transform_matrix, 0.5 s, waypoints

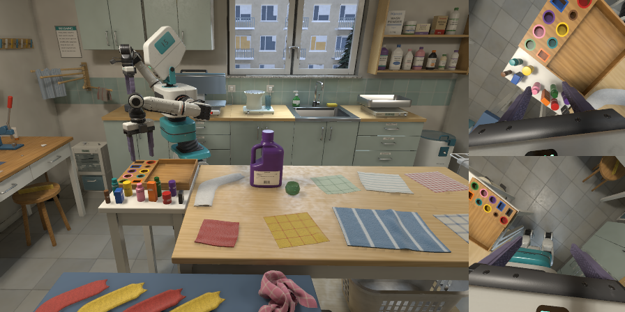R 293 -84 386, 0 0 -100, 0 -100 0, 128. L 383 511 193, 0 0 -100, -96 -28 0, 81. Base. Camera 620 1790 681, -46 -81 -37, -87 49 0
right matrix: 1.000 0.000 0.000 0.293 0.000 -1.000 0.001 -0.084 0.000 -0.001 -1.000 0.386; gripper: 0.128
left matrix: 0.276 -0.961 0.005 0.383 -0.961 -0.276 -0.005 0.511 0.006 -0.003 -1.000 0.193; gripper: 0.081
base: 0.000 0.000 0.000

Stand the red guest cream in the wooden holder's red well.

left matrix: 0.579 -0.815 0.004 0.365 -0.815 -0.579 0.000 0.558 0.003 -0.003 -1.000 0.174; gripper: 0.065
